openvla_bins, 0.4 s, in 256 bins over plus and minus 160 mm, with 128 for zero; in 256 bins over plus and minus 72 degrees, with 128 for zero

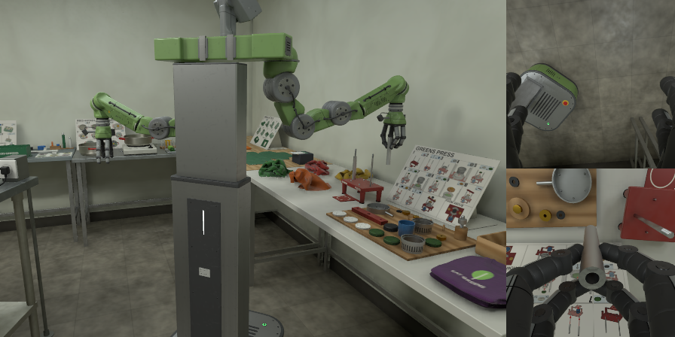R 611 -100 1619, 0 98 21, -38 -19 90, 10, tips 18 -12 146, 18 14 146, -18 5 145, -18 -5 145. L -680 -48 1707, -1 98 21, -24 -21 95, 126, tips 18 74 147, 18 -74 147, -18 -74 147, -18 74 147. Base. Camera 530, 1 -98 -22

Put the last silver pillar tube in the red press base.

105 89 176 128 112 125 0 128 128 128 128 128 128 128 128 128 128 128 128 128 128 128 128 128 128 255 128 128 128 128 128 128 128 128 128 128 128 128 128 128 128
